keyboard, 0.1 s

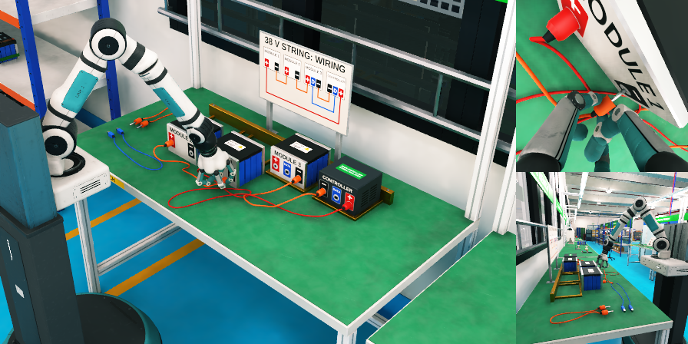R -117 1349 2021, 24 94 25, 70 1 -71, 19, tips 0 -14 148, -17 8 92, 10 17 146, -10 15 146, -26 -8 108. Base. Camera 1394, 0 54 84, 100 -1 0

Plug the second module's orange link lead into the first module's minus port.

> r1 k2 j2 x15
